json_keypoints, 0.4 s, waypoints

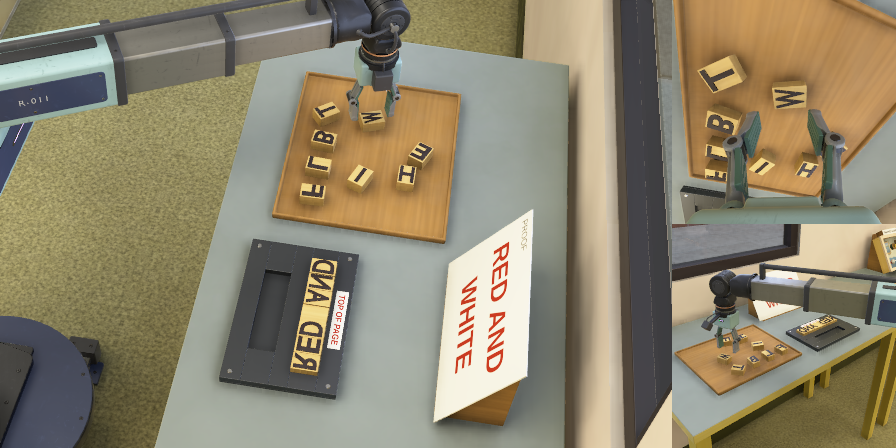R 708 376 63, 0 0 -100, 94 35 0, 54. Camera 770 -988 1439, -5 62 -78, 99 15 6
{"arm": {"points": [708.3, 375.7, 183.4, 673.2, 362.4, 63.6, 742.4, 388.6, 63.2]}}

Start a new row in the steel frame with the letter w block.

{"arm": {"points": [710.2, 393.6, 179.4, 675.2, 379.6, 59.6, 743.5, 408.1, 59.2]}}
